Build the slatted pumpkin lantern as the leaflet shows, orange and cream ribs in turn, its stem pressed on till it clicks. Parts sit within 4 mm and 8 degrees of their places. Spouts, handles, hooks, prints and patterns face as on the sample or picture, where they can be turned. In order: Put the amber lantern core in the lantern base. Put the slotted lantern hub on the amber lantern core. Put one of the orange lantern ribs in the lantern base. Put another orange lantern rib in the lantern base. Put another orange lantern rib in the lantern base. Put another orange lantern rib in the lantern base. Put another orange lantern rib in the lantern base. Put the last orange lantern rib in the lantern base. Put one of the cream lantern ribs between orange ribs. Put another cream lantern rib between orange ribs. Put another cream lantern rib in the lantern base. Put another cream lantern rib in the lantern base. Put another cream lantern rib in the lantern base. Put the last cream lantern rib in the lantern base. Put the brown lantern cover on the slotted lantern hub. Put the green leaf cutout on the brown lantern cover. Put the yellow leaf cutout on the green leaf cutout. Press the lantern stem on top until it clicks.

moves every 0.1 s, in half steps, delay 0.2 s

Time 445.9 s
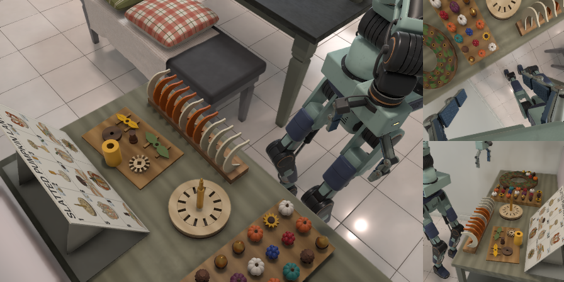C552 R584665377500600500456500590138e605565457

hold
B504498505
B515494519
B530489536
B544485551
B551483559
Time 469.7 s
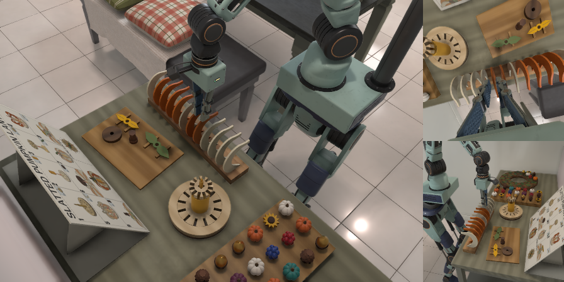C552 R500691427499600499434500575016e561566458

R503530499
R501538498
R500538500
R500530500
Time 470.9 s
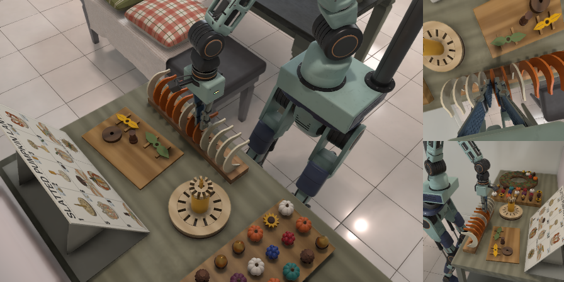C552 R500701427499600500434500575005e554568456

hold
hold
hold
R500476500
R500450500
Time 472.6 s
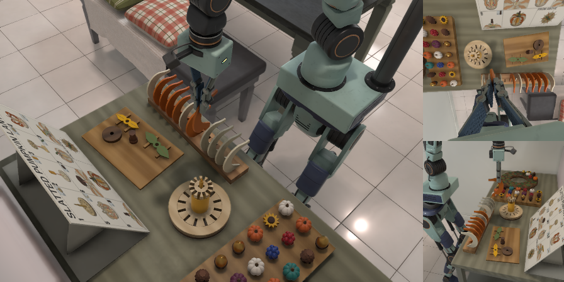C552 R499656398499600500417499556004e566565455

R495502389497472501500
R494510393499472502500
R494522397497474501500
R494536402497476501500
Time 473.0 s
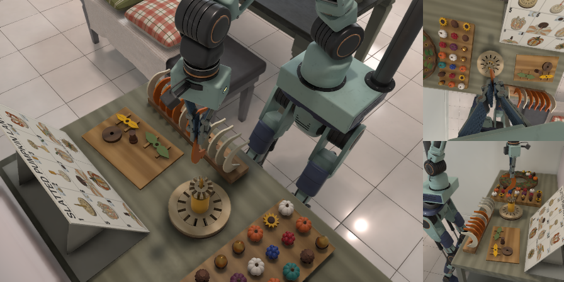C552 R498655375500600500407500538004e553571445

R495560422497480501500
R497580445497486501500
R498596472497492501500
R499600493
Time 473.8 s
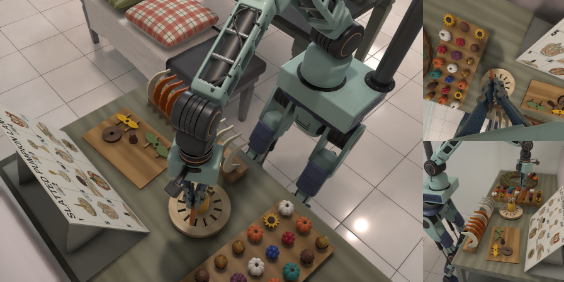C552 R497687353500600499402500519004e539587426

R501518503
R500510500
R500506500
hold
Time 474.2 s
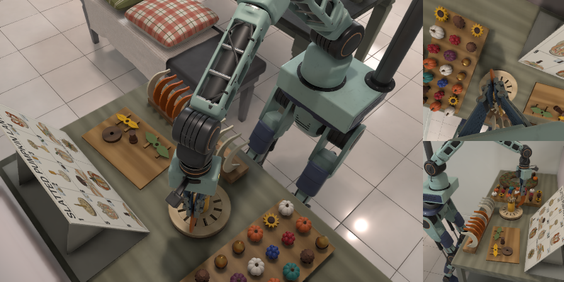C552 R497695354500600498402500519004e537590425

hold
hold
R500506500502500501500
R501516498
R501520498
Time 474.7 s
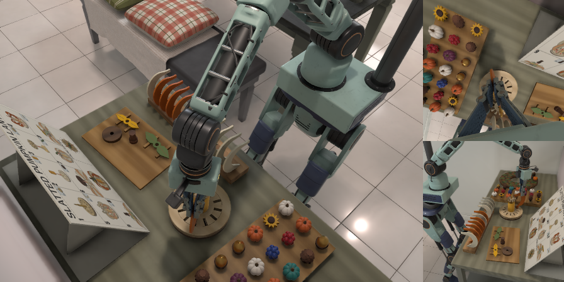C552 R497695354500600498402500519004e537590425

R500520500
R500516500
R500514500
hold
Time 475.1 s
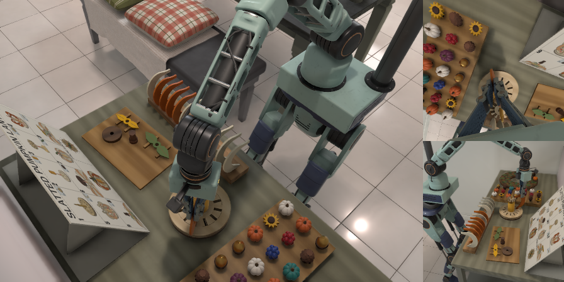C552 R497699353499600499402500520004e536592423

hold
R500500500
hold
R500500500500502500510
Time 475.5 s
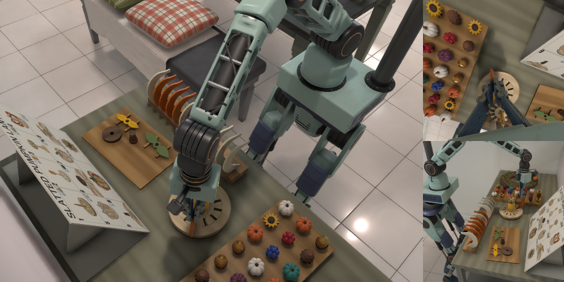C552 R497701353499600499402499519004e536592423

hold
hold
hold
hold
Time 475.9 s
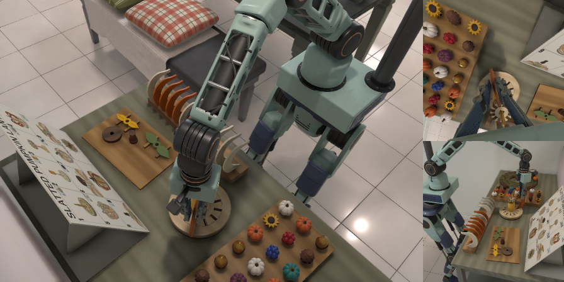C552 R497701353499600499402499520016e536592423

hold
hold
R500478500
R499454502
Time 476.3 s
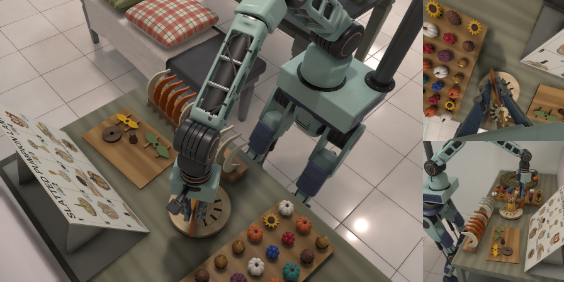C552 R497701353499600499402499520016e536592423

R499438506
R499438515501502498500
R501446545501510498500
R499458577500518500500e521452559
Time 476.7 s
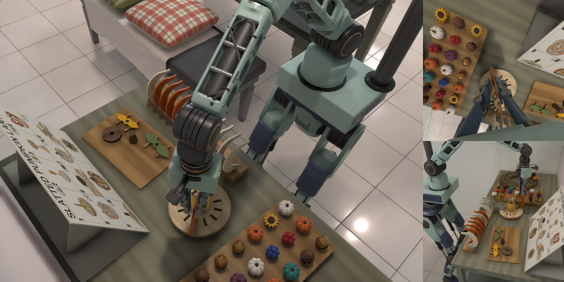C552 R497691354499600499402499520016e538589425

R497472598500524500500
R498484606501524498500
R498492606501524498500
R497494607503526499500
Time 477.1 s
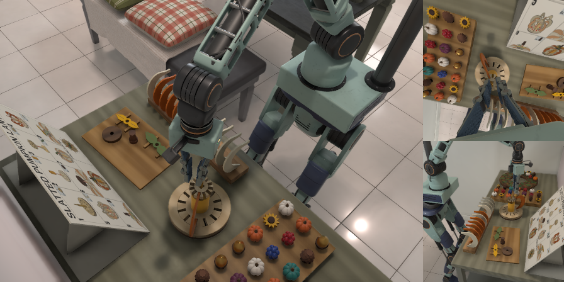C552 R496682372499600499406500534016e543579436

R497496607503526499500
R497500607500526500500
R498500610500524500500
R500502606501524498500
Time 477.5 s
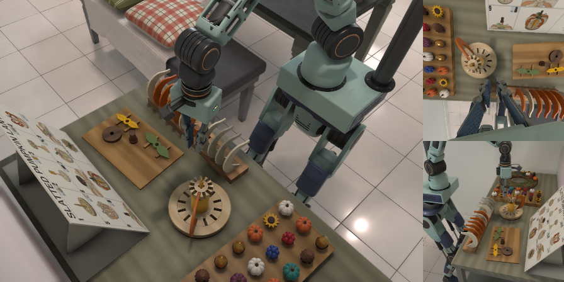C552 R496681395499600499414500552016e551571448

R498506606503526499500
R496512605503524499500
R497524594501520498500
R499534577501518498500
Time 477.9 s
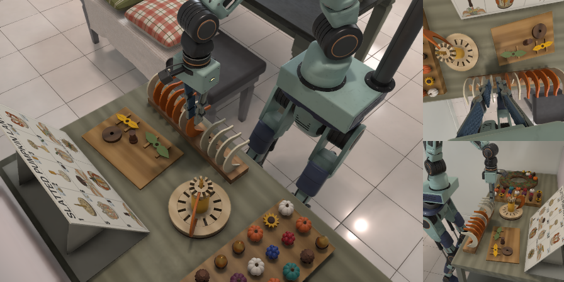C552 R495682419499600499426500567016e559566457

R499534548502512501500
R500528518
R500520504
R499512502
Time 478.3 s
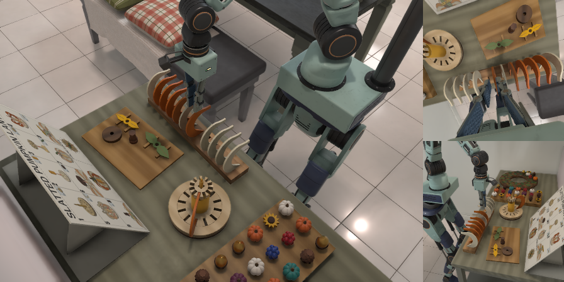C552 R494689433499600499434500575016e559566461

R500504500
hold
hold
hold
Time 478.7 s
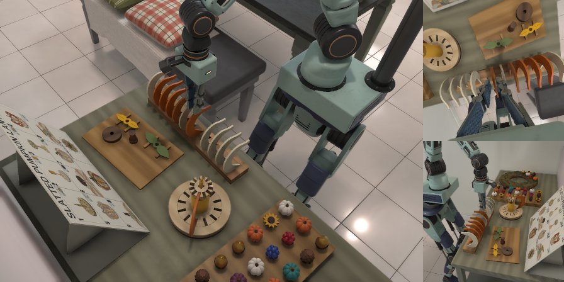C552 R494691433499600500434500575016e558566460

R500514500
R502530501
R502538501
R500538500
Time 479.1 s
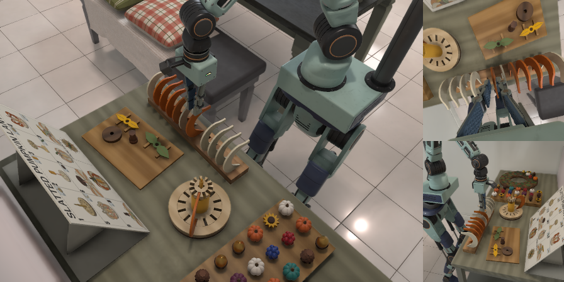C552 R494693433499600500433500575016e557567460

R500530500
R500518500
R500508500
hold
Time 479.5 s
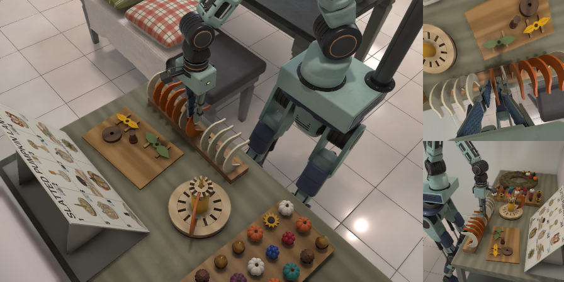C552 R494701433500600500433500575016e552569459

hold
R501500498500500500484
hold
R500500500
hold
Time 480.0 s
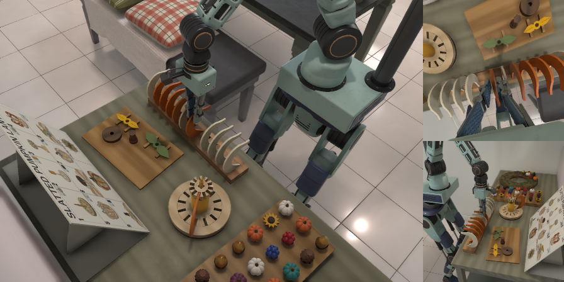C552 R495701433499600500433500575014e552569459

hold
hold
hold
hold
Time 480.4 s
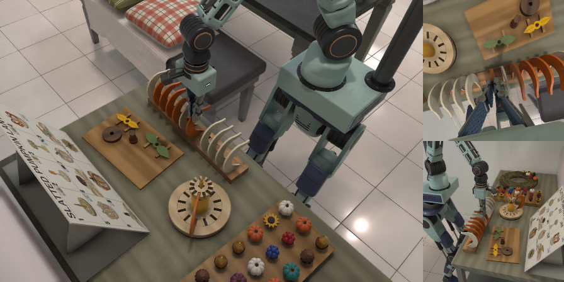C552 R495701433499600500433500575004e552569459

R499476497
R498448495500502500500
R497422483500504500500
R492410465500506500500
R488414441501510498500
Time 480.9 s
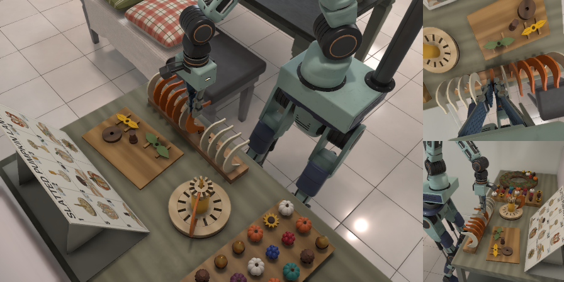C552 R494694432499600500434500575005e555568459

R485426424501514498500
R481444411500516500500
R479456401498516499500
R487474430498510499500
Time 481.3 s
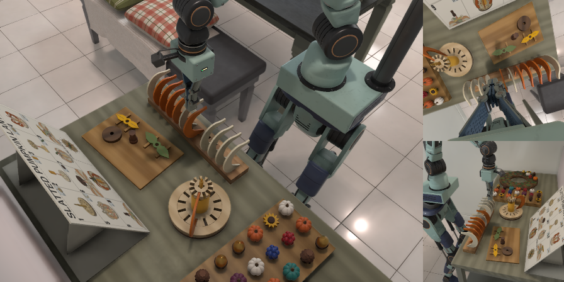C552 R492676419499600500441500581000e561566458

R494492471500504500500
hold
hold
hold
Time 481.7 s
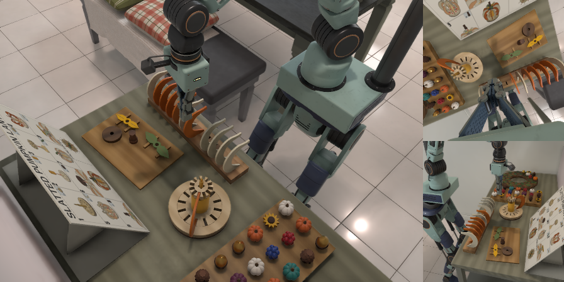C552 R490671407500600500446500584000e557568453

R501488507501498498516
R500478518502496496500
R503494544505492494500
R506518571508488488500
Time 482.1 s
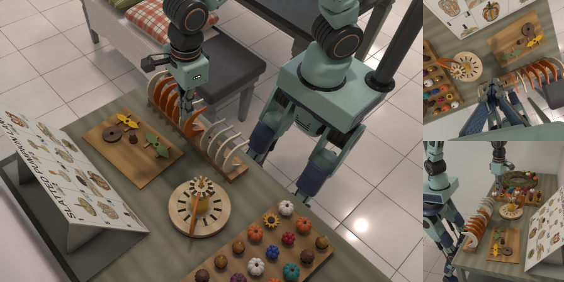C552 R490670408500600500445500584001e557568453

R507544583509486486500
R508562581509484486500
R506574561507488490500
R502574537504494495500
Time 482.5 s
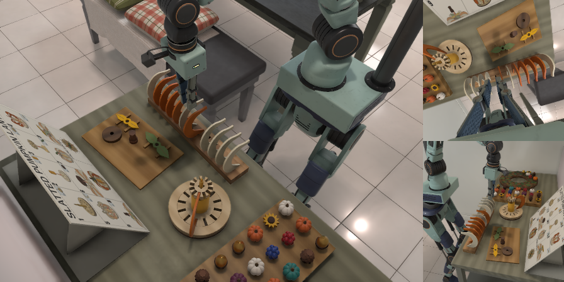C552 R491675423508599506438500578016e556568456

R502560519504496497500
R502538505
R500520500
R500510500
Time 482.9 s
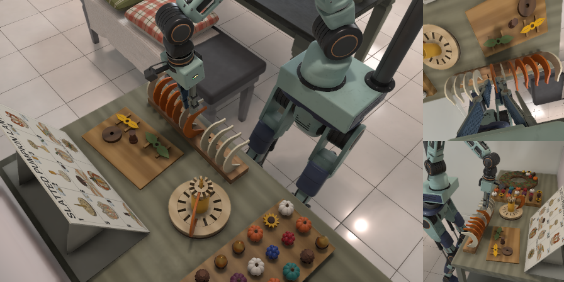C552 R491689430512599510434501575016e549571456

hold
hold
hold
R500514500
R498530499
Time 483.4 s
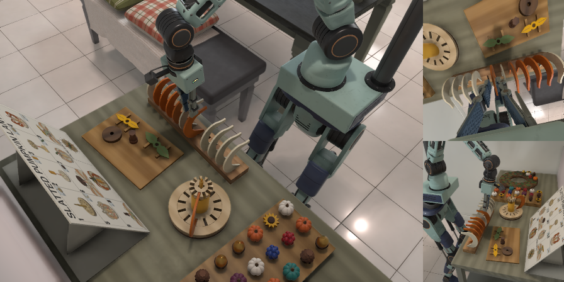C552 R491691430512599510434500575016e547572455

R498538499
R500538500
R502530501
R500518500
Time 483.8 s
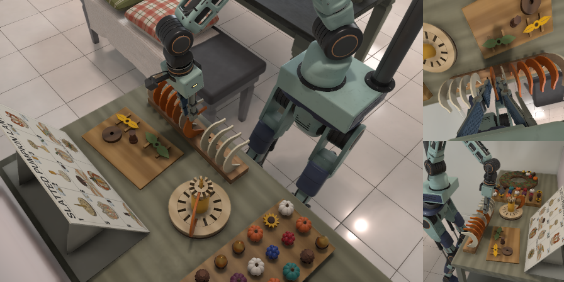C552 R491697430512599510434500575016e544573454

R500508500
R500502500
hold
R500500500500500500484
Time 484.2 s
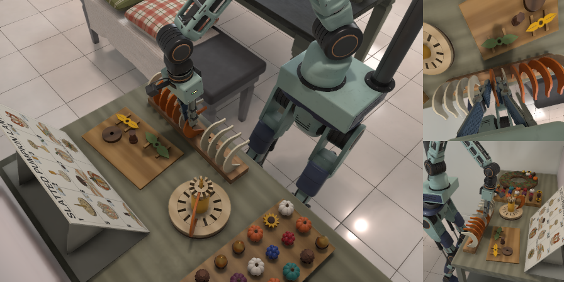C552 R491701430512599510434500575016e542575454

hold
hold
hold
hold
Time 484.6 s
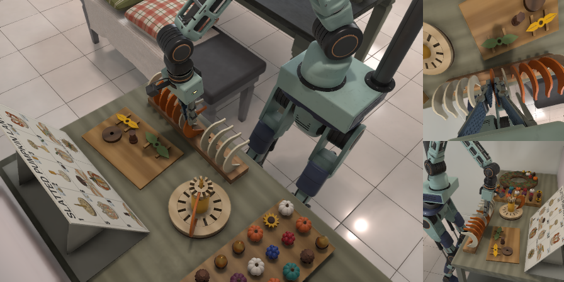C552 R491701430512599510434500575005e542575454

hold
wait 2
R500476500
R499448497
R497422488499502502500
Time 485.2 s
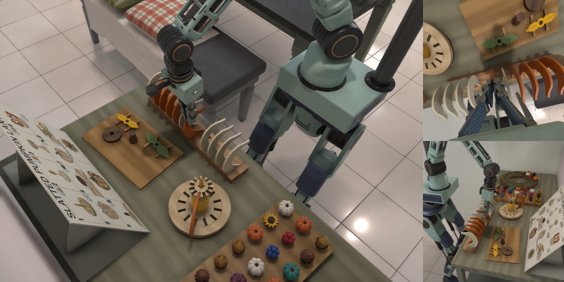C552 R491701430512599510434500575004e542575454

R496410471499506502500
R493410450499510502500
R489422430496512503500
R485436415496514503500
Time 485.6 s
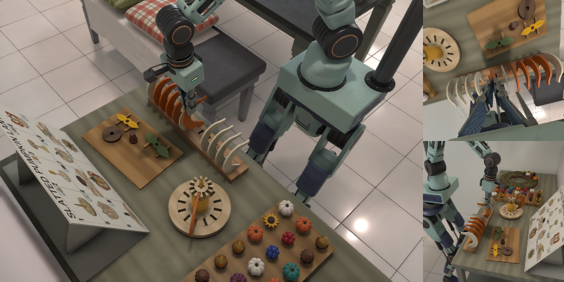C552 R491686427511599509435500576004e550570455

R483450405496518505500
R485466397496518505500
R484474395497518507500
R483480392497520507500
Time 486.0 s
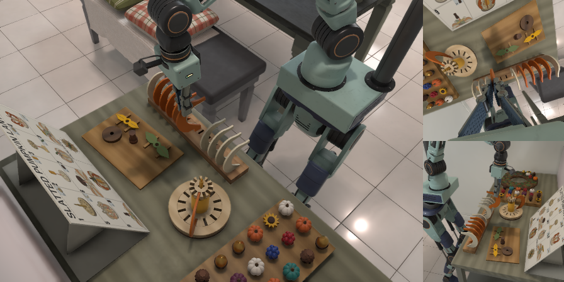C552 R488671410509599506444500583004e551571451

R482486394495520506500
R482494394495518506500
R485500397497518507500e474534452
R486518413497516507500
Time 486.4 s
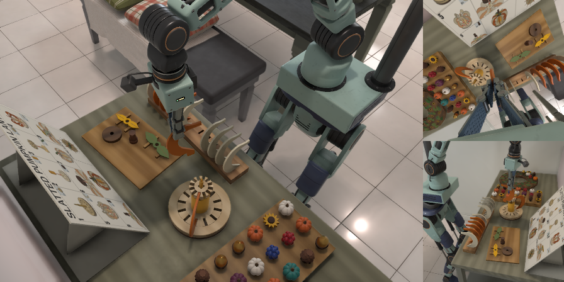C552 R485666386505600503457500590004e546576441

R489536439497512505500
R494562471
R498582490
R500594500497500501500
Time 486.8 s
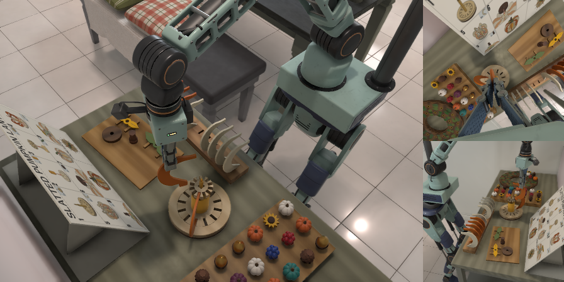C552 R482670368501600501468500595004e541584430

R499588502
R499566502
R499540502
R502520501
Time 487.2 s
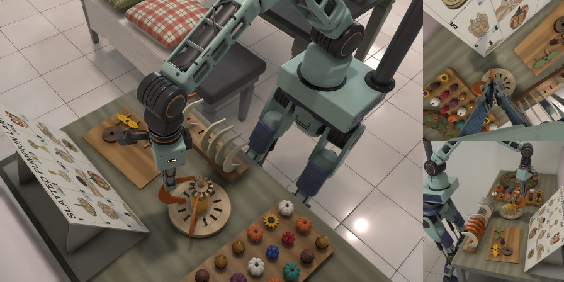C552 R482689366500600500468501595004e537588427

R502512501
hold
hold
hold
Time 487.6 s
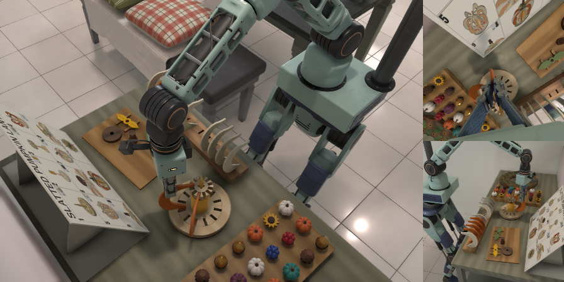C552 R482695367500600499468501595004e536590426

R500508500
R500516500
R500522500
R498520499
R500518500
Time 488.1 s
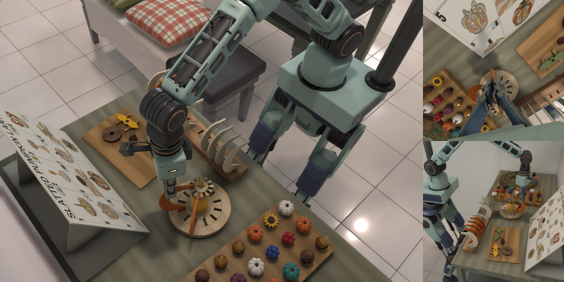C552 R482697367500600500468501595004e536590426

R500512500
R500506500
R500502500
hold
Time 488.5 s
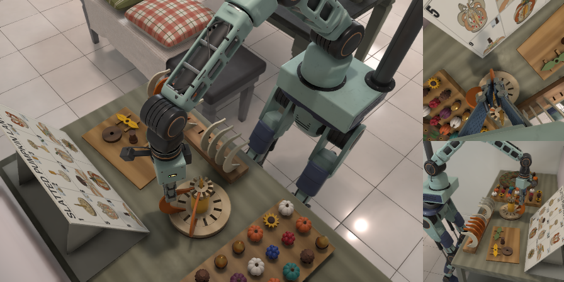C552 R482701367500600499468501595004e535592425

hold
R500502500500500500510
hold
hold
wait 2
